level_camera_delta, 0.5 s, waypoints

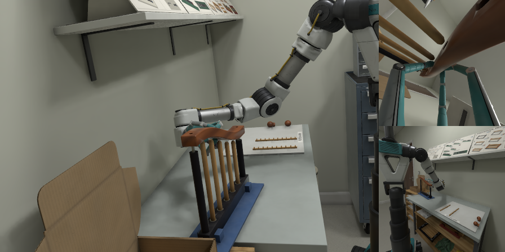R 33 281 995, 35 -29 -89, 10 -93 35, 13, tips 0 -29 198, 4 3 197, -2 4 197. Base. Camera 560, -4 25 97, 99 14 0

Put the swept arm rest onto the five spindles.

R500514500500500500523t500531490i465480479m534478478 B500500500
